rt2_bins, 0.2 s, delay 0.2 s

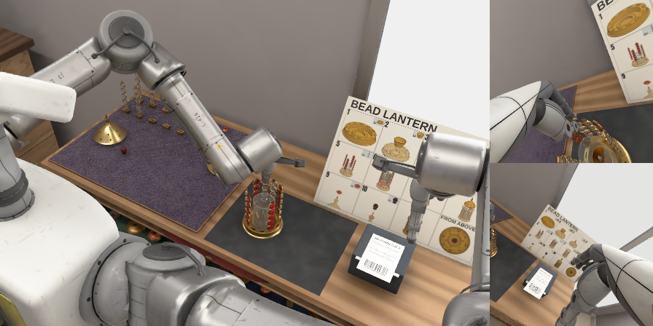R 474 -500 322, -1 0 -100, 100 0 -1, 104, tips 9 -10 133, 25 112 135, 6 113 135, -11 113 131. L 602 -133 130, 9 4 -100, -88 -46 -10, 0, tips 17 -41 134, 18 -56 136, 7 -49 67, -12 -46 60. Base. Camera -176 -509 939, 65 37 -67, 50 -86 2

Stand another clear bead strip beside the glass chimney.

0 128 128 128 128 128 128 0 128 128 128 128 128 128 128 128 128 128 128 128 128 129 125 128 128 128 255 128 128 128 128 128 128 128 128 128 128 128 128 128 128 128
